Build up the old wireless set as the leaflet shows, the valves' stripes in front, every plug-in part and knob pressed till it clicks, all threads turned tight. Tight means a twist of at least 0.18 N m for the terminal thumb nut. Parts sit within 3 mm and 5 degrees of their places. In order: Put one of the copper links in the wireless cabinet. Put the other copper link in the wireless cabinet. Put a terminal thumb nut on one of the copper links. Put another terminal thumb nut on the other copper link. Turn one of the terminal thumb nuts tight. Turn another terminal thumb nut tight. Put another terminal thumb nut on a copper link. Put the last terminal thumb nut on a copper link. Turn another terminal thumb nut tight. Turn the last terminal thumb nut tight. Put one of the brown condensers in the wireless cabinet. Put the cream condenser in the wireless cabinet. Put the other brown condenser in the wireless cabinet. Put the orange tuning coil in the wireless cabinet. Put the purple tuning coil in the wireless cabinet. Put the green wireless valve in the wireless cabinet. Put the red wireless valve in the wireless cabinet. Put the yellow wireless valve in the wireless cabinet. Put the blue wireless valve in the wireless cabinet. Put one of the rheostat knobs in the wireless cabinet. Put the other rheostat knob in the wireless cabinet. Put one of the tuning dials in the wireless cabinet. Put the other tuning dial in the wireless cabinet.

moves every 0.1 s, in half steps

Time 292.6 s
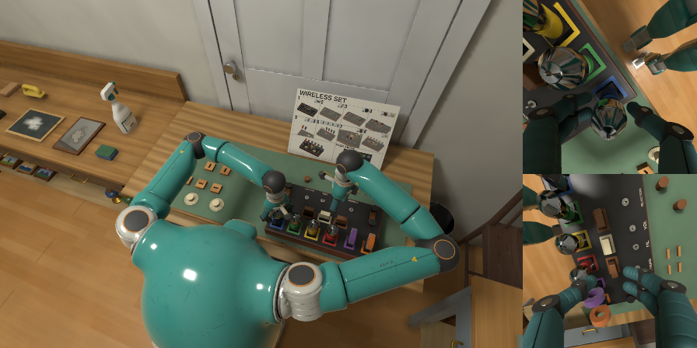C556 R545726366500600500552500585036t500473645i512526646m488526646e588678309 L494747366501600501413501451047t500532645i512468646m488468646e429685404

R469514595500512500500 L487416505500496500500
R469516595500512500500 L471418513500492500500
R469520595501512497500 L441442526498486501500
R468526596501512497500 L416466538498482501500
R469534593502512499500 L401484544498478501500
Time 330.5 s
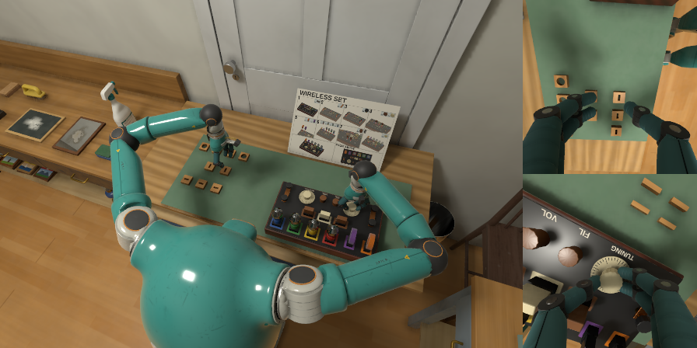C556 R563754378500600501598500518021t500481645i512519646m488519646e588689308 L445726419501600500464500407038t500528645i512473647m488473647e372675404

R502528499
Rt500530485i500476491m500477491
R503502503500500500500 L503502503
R501502502498500501500
hold
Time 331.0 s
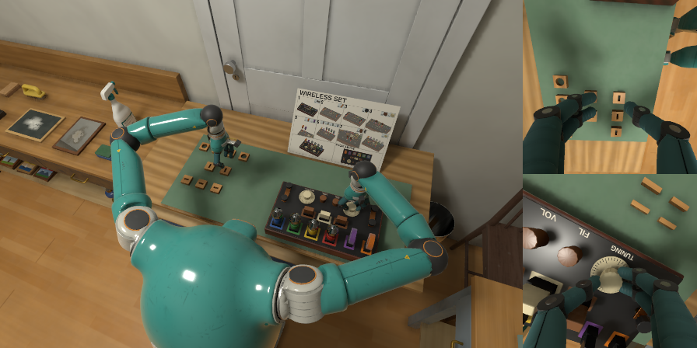C556 R564755378500600500598500518021t500480644i512518646m488519646e588689308 L446727419501600499464500407038t500528645i512473647m488473647e372676405

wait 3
R501504502t500527487i500478491m500479492
R501502502t500513495i500490497m500490497
Rt500499500i500500501m500501500
R501500502t500498500i500502500m500502500
R501488502t500498500i500503500m500503500 L500500500
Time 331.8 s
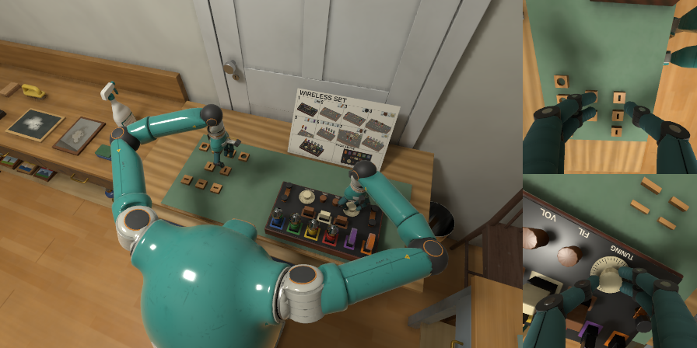C556 R564754378500600500598500518025t500478645i512520647m488520646e588689308 L446726419501600500464500407038t500528645i512473647m488473647e372675405

R500472500t500497500i500504500m500504500
R500452500t500495500i500506500m500505500
R499440498
R499430498499500503500
R499424496
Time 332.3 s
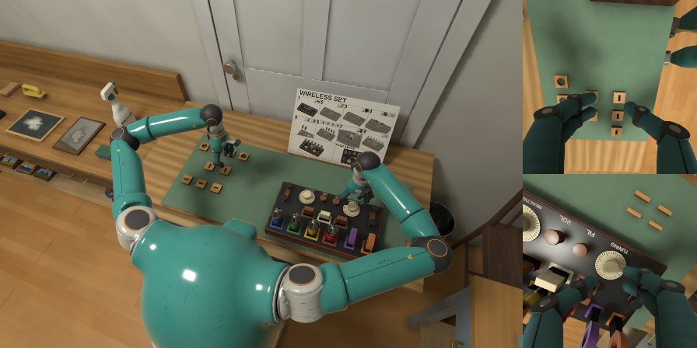C556 R564743378500600500598500518036t500473645i512526647m488525646e588684307 L446726419501600500464500407038t500528645i512473647m488473647e372675405

R498428494m500501501
R495436491t500500501
R495452487m500501500
R494466485
R496484489
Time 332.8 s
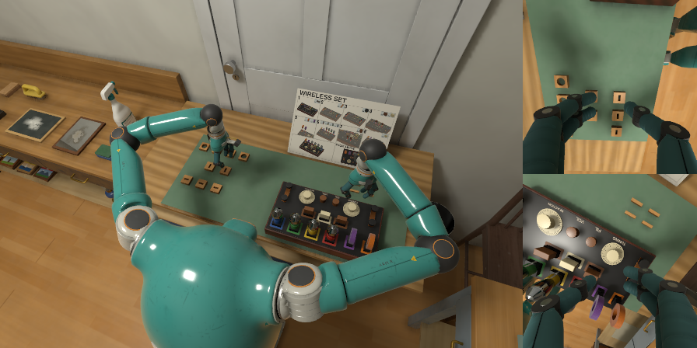C556 R562726375499600500598501518038t500472646i512527647m488527647e588677306 L446726419501600500464500407038t500528645i512473647m488473647e372675405

hold
R500500500
hold
hold
hold
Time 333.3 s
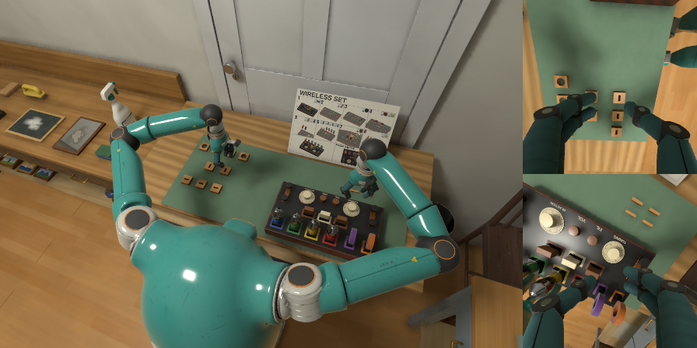C556 R562725375499600500598501518038t500472646i512527647m488527646e588677305 L446726419501600500464500407038t500528645i512473647m488473647e372675405

hold
hold
hold
hold
hold
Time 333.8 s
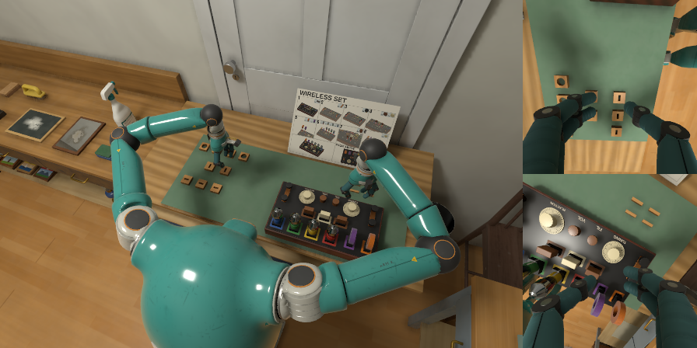C556 R562725375499600500598501518038t500472646i512527647m488527646e588677305 L446726419501600500464500407038t500528645i512473647m488473647e372675405

done
